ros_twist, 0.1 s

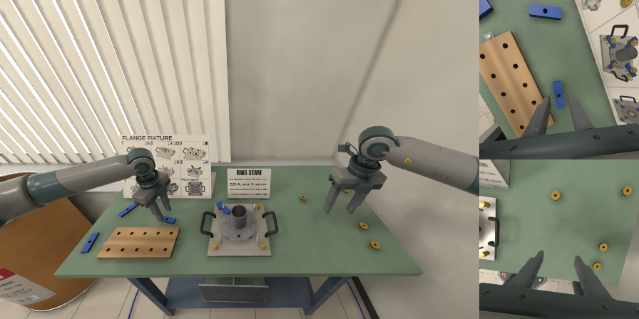R 488 -338 294, 0 0 -100, 0 -100 0, 70. L 541 303 198, 0 0 -100, 97 -25 0, 38. Base. Head 0 35. Camera 143 0 750, 81 0 -58, 0 -100 0

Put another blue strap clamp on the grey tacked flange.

right_twist: {linear: {x: 0.000, y: 0.000, z: 0.000}, angular: {x: 0.00, y: 0.00, z: 0.00}}
right_gripper: {position: 0.070}
left_twist: {linear: {x: 0.000, y: -0.001, z: -0.049}, angular: {x: 0.00, y: 0.00, z: 0.00}}
left_gripper: {position: 0.038}
cmd_vel: {linear: {x: 0.000, y: 0.000}, angular: {z: 0.00}}
head: {pan: 0.00, tilt: 0.00}
